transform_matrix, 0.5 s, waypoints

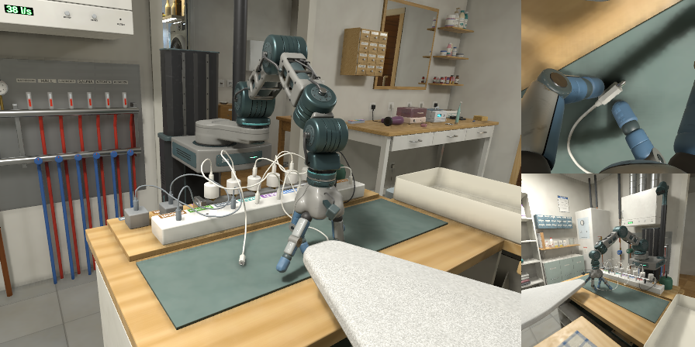R 670 -50 804, 0 0 -100, -95 -30 0, 20, tips 0 -19 157, 124 0 138, 0 20 157, -124 0 138. Base. Camera 1180 -541 1180, -80 53 -28, 54 84 4
matrix: 0.301 -0.954 -0.003 0.670 -0.954 -0.301 0.001 -0.050 -0.002 0.003 -1.000 0.804; gripper: 0.020; thumb: 0.000 -0.019 0.157; index: 0.124 0.000 0.138; middle: 0.000 0.020 0.157; ring: -0.124 0.000 0.138
base: 0.000 0.000 0.000

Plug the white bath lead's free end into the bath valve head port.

matrix: 0.303 -0.953 -0.002 0.670 -0.953 -0.303 0.000 -0.049 -0.001 0.002 -1.000 0.803; gripper: 0.010; thumb: 0.000 -0.014 0.157; index: 0.123 0.000 0.138; middle: 0.000 0.015 0.157; ring: -0.124 0.000 0.139
